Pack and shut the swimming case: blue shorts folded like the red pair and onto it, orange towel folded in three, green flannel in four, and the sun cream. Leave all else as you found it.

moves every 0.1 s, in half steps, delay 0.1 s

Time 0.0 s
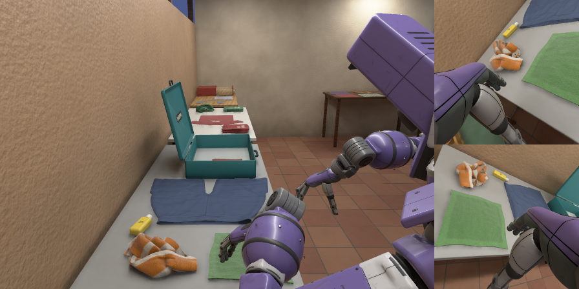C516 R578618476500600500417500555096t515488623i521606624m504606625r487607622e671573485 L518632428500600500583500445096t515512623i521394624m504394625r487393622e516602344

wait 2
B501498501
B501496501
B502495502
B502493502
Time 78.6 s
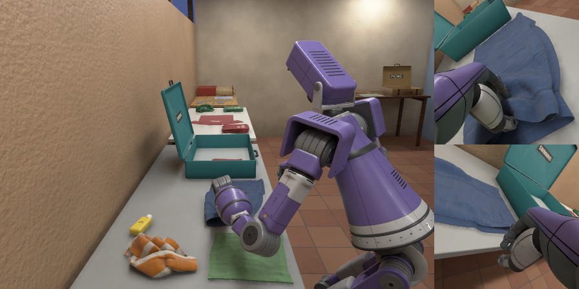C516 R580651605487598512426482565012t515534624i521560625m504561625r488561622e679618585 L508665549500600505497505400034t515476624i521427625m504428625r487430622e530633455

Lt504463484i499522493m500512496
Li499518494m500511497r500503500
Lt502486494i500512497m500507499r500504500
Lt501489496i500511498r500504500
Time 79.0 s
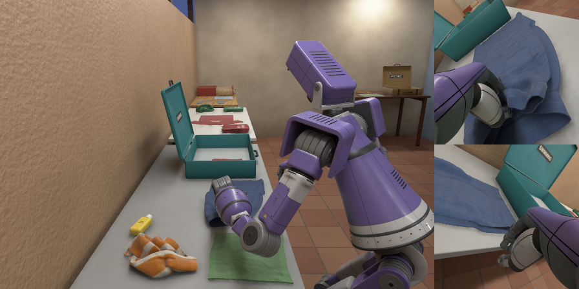C516 R580651605487598512426482565012t515534624i521560625m504561625r488561622e679618585 L508666549500600506497506400002t517455618i520437623m504437623r487434622e531633455

Lt501488495i500512497m501506499r500504500
Lt502482491i500516495m501509498r500504500
Lt502482492i500515495
Lt503474485i499521492m500511496r500503500
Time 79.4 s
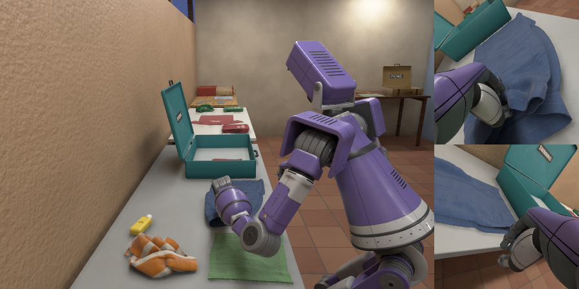C516 R580651605487598512426482565012t515534624i521560625m504561625r488561622e679618585 L508666549500600506497506400002t517456619i521438624m504438624r487438622e530633455

Lt503472484i499522491m500512496
Lt503472483r500503500
Lt504471483i499523490m501512495
Lm501512495
Lt503471482i497524490r500502499
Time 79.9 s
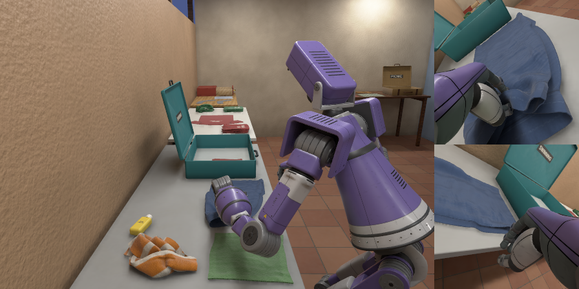C516 R580651605487598512426482565012t515534624i521560625m504561625r488561622e679618585 L508665549500600506497506400001t518455620i523438624m504440624r487442622e530633455

Lt503471482m501512495
Lt503470482m501513495
hold
Lt501469481r500502500
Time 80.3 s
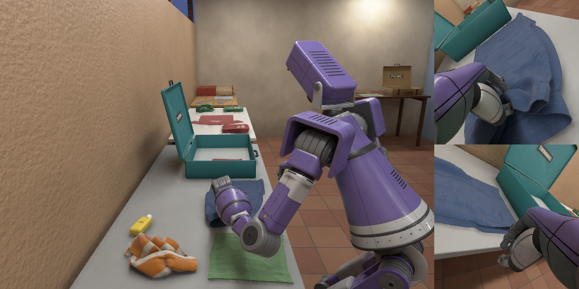C516 R580651605487598512426482565012t515534624i521560625m504561625r488561622e679618585 L508665549500600506497506400000t520455620i527439625m504441625r487443621e530633455

Lm500513494
hold
Li493524490
hold
Lt502469481i496525489
Li502527488r500501500
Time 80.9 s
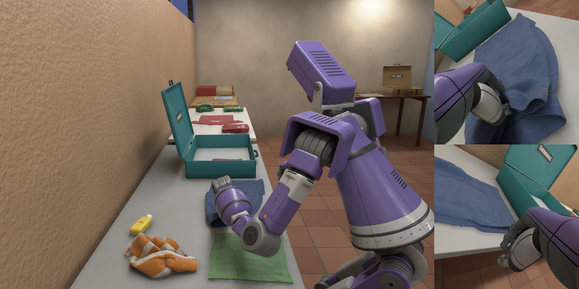C516 R580651605487598512426482565012t515534624i521560625m504561625r488561622e679618585 L508665549500600506497506400000t517454620i517438625m503442624r487445622e530633455

hold
Lm502512495
Lt501469481
hold
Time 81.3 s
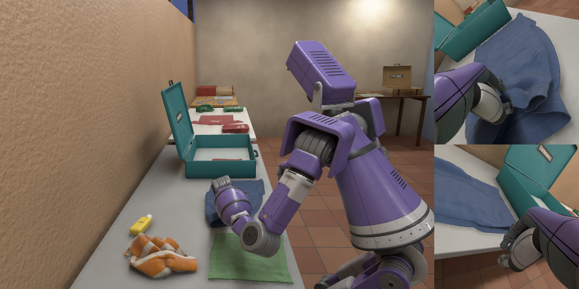C516 R580651605487598512426482565012t515534624i521560625m504561625r488561622e679618585 L508665549500600506497506400000t521454620i522438626m503443624r487446622e530633455

L503506499r500501500
L503498499m501512494
L503488499
L501478498
L500474500t500469480
L500474500
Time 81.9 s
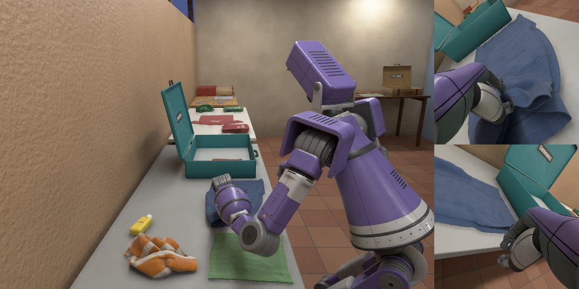C516 R580651605487598512426483565012t515534624i521560625m504561625r488561622e679618585 L508663549500600505497505400000t521453620i523438626m503444624r487446622e530632455

L500474500i497528487
L500470496503500499500
L500464491505500498500
L499464484507500499500
